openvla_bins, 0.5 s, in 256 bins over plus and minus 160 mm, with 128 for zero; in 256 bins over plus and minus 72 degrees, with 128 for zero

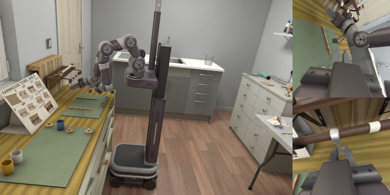R -632 -85 1782, -93 35 13, -1 -36 93, 24. L -401 -80 1686, -55 -1 83, 49 -82 31, 13. Base. Camera 739, 10 -93 -37

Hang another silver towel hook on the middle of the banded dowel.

132 127 127 128 128 129 65 133 143 133 93 128 129 36 128 128 128
